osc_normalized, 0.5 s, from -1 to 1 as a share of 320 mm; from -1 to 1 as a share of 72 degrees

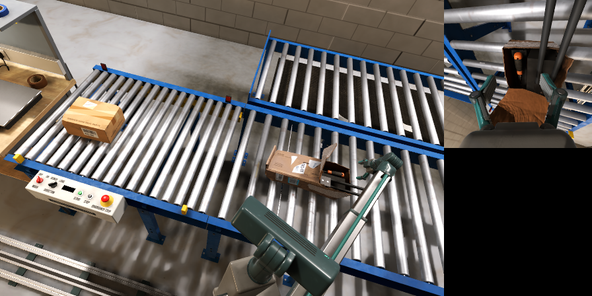R 824 571 982, -1 35 -94, -52 -80 -30, 82. Base. Camera -236 79 2176, 22 55 -81, 96 -27 8

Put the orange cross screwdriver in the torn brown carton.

[0.003, -0.034, 0.029, 0.004, -0.034, -0.007, -0.99, 0.000, 0.000, 0.000]
